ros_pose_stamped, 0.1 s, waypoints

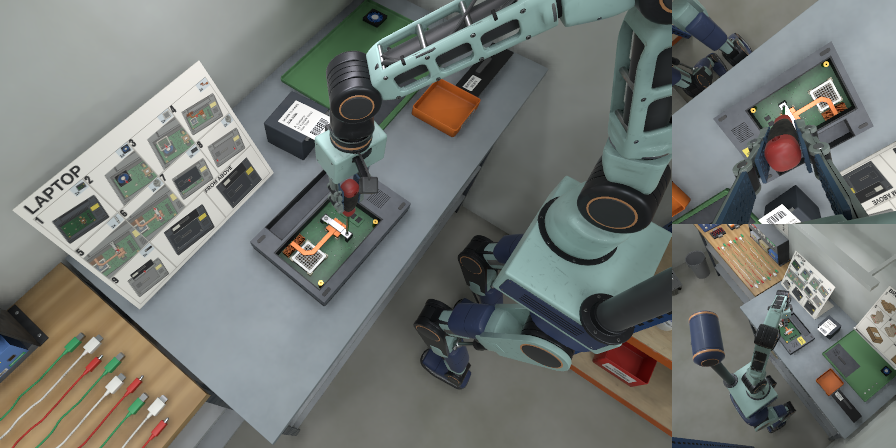R 406 237 185, 0 -1 -100, 33 94 -1, 31. Base. Camera 179 574 884, 27 -36 -89, -79 -61 0
pose: {position: {x: 0.4059, y: 0.2368, z: 0.1850}, orientation: {x: 0.169, y: 0.986, z: -0.004, w: 0.000}}
gripper: {position: 0.0313}
base: {forward: 0.0000, left: 0.0000, turn_left: 0.000}

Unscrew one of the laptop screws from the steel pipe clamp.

pose: {position: {x: 0.4059, y: 0.2368, z: 0.1910}, orientation: {x: 0.321, y: 0.947, z: -0.004, w: 0.000}}
gripper: {position: 0.0007}
base: {forward: 0.0001, left: -0.0005, turn_left: 0.000}
